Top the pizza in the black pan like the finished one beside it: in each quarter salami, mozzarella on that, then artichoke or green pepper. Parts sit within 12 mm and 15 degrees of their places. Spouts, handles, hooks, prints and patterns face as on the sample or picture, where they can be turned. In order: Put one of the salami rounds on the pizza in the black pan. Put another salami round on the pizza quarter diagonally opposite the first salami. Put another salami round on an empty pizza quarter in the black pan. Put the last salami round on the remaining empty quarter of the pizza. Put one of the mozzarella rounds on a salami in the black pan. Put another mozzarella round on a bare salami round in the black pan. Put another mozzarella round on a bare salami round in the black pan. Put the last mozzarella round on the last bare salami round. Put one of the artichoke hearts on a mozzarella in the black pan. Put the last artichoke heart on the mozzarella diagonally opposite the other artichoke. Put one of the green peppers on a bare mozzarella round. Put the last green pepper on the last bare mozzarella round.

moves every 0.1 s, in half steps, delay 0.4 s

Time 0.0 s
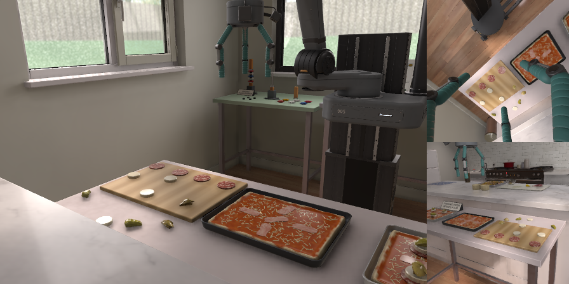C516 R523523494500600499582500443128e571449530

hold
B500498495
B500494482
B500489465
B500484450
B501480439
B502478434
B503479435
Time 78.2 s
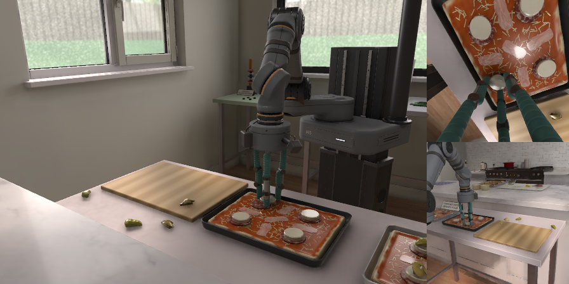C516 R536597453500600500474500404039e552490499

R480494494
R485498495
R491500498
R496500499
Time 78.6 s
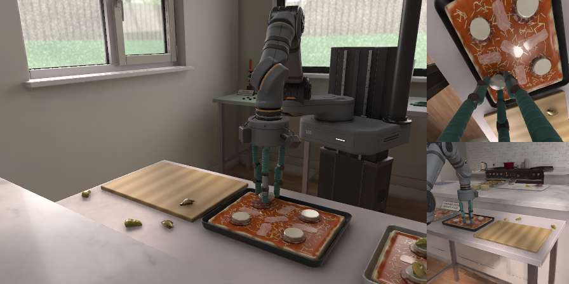C516 R534594452500600500474500404039e551489499

hold
hold
hold
R500510500
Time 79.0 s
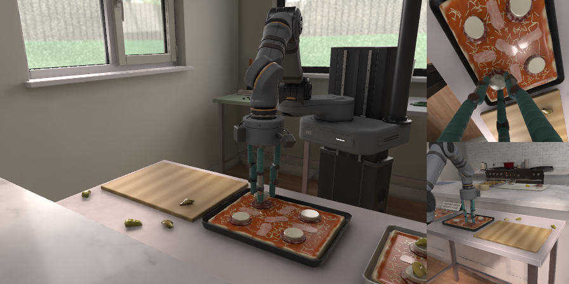C516 R531594452500600500474500404039e550490499

R500518498
R500518500
R500510500500500500513
R500504500
R500502500
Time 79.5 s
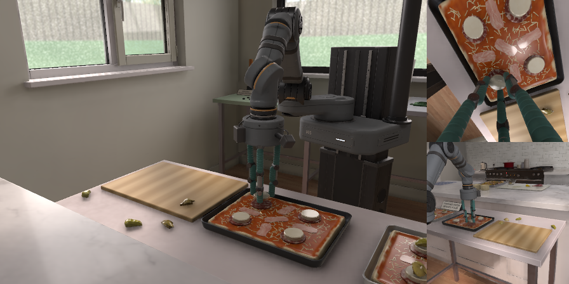C516 R531595452500600500474500404039e550491498

hold
R500498500
R500486500
R498470500
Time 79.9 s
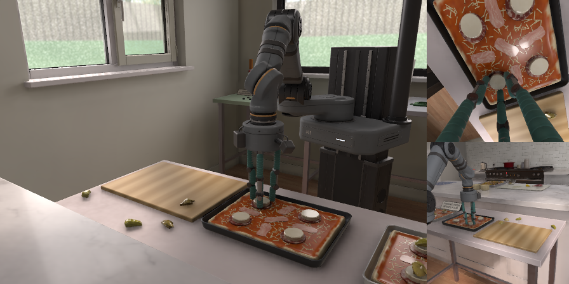C516 R531597451500600500473500404049e550491497

R492450500
R482438499500502500495
R453450499500512500500
R422472499500520500500
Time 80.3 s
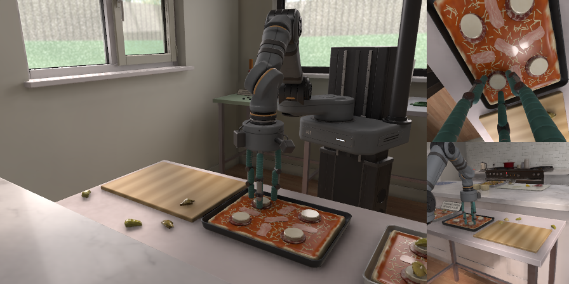C516 R531596451500600500474500404052e550491498

R402490498502524500500
R400500497500524500500
R400504497500524502500
R402506498498522502500
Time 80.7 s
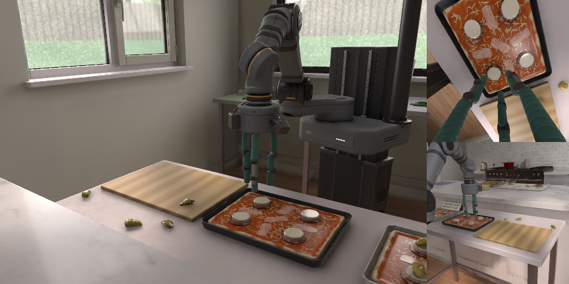C516 R524584451500600499468499405052e547489500

R402512498498522502500
R406516498500522502500
R426516498500518502500
R448516496498512502500
